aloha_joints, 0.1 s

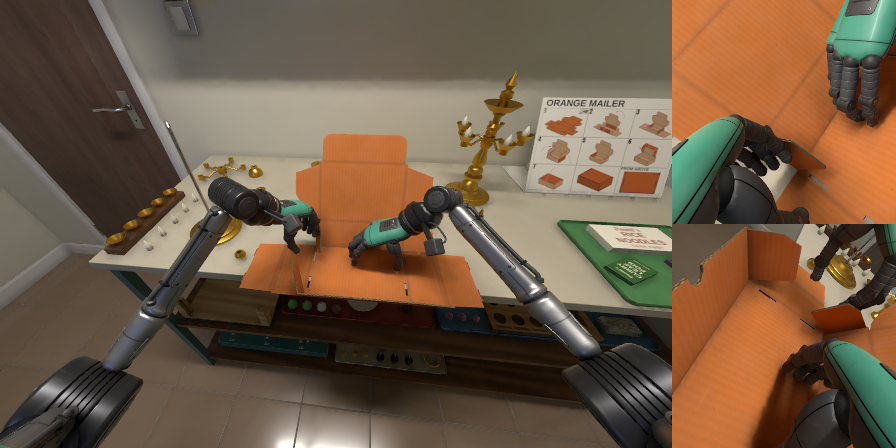R joints 51 22 -40 85 70 -80 -47, 523 -36 836, 1 1 -100, 10 99 1, 87, tips 15 -4 124, 21 98 125, 4 97 125, -12 99 122, -28 99 105. L joints 32 28 -19 113 37 -81 5, 533 136 891, 6 -7 -100, -88 46 -9, 46, tips 15 -16 124, 22 -77 126, 4 -78 125, -12 -78 122, -27 -80 109. Torso joints 229. Base. Head 7 33. Camera 148 11 1288, 75 10 -66, 11 -99 -2
[0.563, 0.485, -0.339, 1.970, 0.654, -1.409, 0.088, 0.48, 0.015, -0.016, 0.124, 0.022, -0.077, 0.126, 0.004, -0.078, 0.125, -0.012, -0.078, 0.122, -0.027, -0.080, 0.109, 0.882, 0.389, -0.690, 1.490, 1.219, -1.405, -0.823, 0.90, 0.015, -0.004, 0.124, 0.021, 0.098, 0.125, 0.004, 0.097, 0.125, -0.012, 0.099, 0.122, -0.028, 0.099, 0.105, 0.229, 0.000, 0.000, 0.000, 0.114, 0.580]

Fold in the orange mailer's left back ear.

[0.544, 0.419, -0.417, 1.978, 0.467, -1.353, 0.198, 0.49, 0.015, -0.016, 0.124, 0.022, -0.077, 0.126, 0.004, -0.078, 0.125, -0.012, -0.078, 0.122, -0.027, -0.080, 0.109, 0.875, 0.388, -0.696, 1.471, 1.217, -1.401, -0.835, 0.90, 0.015, -0.004, 0.125, 0.021, 0.098, 0.125, 0.004, 0.098, 0.126, -0.012, 0.099, 0.122, -0.028, 0.099, 0.105, 0.228, 0.000, 0.000, 0.000, 0.114, 0.580]
